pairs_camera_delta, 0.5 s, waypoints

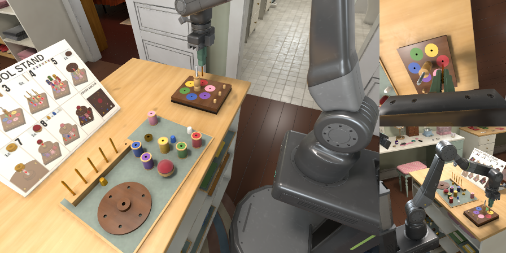R 49 -253 831, 6 70 71, 59 -60 54, 5. Base. Camera 541, -6 -70 -71

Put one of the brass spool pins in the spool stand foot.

position x=+1 y=+8 z=+7 rotation rx=+0.0 ry=-0.2 rz=-0.1 grip=-5 | base forward=+0 left=+0 turn_left=+0.0
